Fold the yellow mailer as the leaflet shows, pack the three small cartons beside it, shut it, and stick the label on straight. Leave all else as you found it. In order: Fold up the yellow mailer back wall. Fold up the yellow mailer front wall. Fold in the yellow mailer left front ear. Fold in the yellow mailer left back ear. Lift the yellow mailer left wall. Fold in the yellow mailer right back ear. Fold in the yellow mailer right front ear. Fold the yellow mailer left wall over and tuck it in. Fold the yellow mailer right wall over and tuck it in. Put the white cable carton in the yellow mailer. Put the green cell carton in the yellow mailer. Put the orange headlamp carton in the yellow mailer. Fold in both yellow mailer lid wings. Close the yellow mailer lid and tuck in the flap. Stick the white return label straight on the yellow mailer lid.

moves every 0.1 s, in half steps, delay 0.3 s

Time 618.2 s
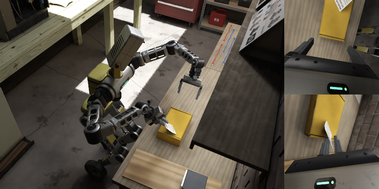C544 R546800500568572513571431514016e450766452 L583791550481591462411500545110e563757634

hold
hold
R503496506499512490500
R506492513495524481500
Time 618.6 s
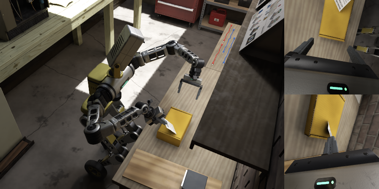C544 R546800500568572513571431514000e450766452 L583791550481591462411500545110e563757634

R507494520494526478500
R509498524497526477500
R510502522497526477500
R510506522497526477500
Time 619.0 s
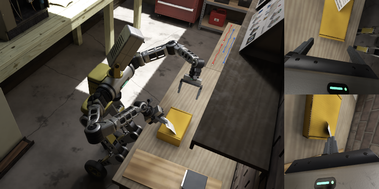C544 R547799502576565503565424508000e453764452 L583791550481591462411500545110e563757634

R510508522497526477500
R512512523496524479500
R513514526494524478500e592498537
R512514528495526476500
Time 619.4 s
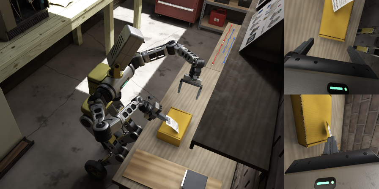C544 R549800507584553488554416499000e462764454 L583791550481591462410500545110e563757634

R512514528497526477500
R513514526496524479500
R511514525496524479500
R509514524496524479500
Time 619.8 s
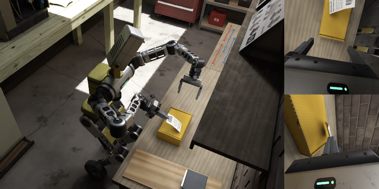C544 R552802512588537470537407494000e482764462 L583791550481591462410500545110e563757634

R507508516498516487500
R501502505
hold
hold
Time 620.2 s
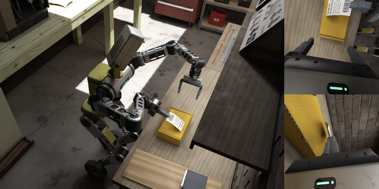C544 R554806519585521452519402491000e502771478 L583791550481591462410500545110e563757634

hold
R500512500500498500500 L491516467500500500479
R500524500500496500500 L482530436500500500460
R498528499500496500500 L478538422500500500469
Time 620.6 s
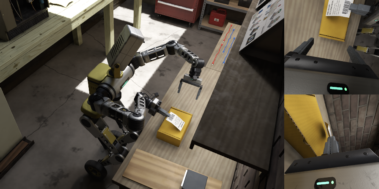C544 R554806519585521451518402490000e502771478 L583791550481591462411500545110e563757634

R496526502e505506503 L477536424500500500476
R495526504 L476536426
R494524503 L478536427498500499479e499506439
R496516502 L479536425e495506437
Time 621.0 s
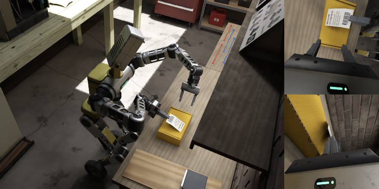C544 R554811519586521453519402491000e503774478 L579799534481591463411499545046e565759622

L479534425500500500482
L479536425
L479536432
L487542460498500499500
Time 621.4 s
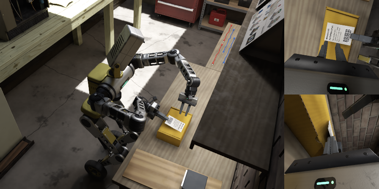C544 R553815520586521453518402491000e504776479 L574806518480591463411499545005e564761607

L496544486
R500500500 L500540500
L501532503
L502518501
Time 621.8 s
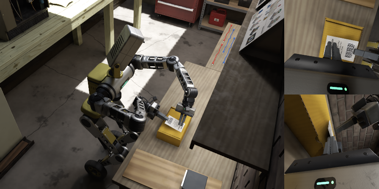C544 R553815519586521453519402491000e504776479 L571816508481591462411500545005e562766598

hold
hold
R500500500500500500510
hold
